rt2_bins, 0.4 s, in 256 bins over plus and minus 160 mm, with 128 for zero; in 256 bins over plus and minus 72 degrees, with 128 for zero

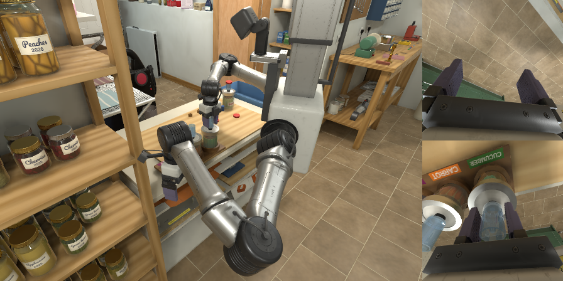R 366 -37 167, 0 0 -100, -52 -85 0, 40. L 299 449 223, 0 0 -100, 0 -100 0, 94. Base. Camera 27 944 756, 27 -79 -56, -95 -32 0

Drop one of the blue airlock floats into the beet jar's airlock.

0 128 128 134 128 128 128 124 128 128 128 128 128 128 0 128 128 128
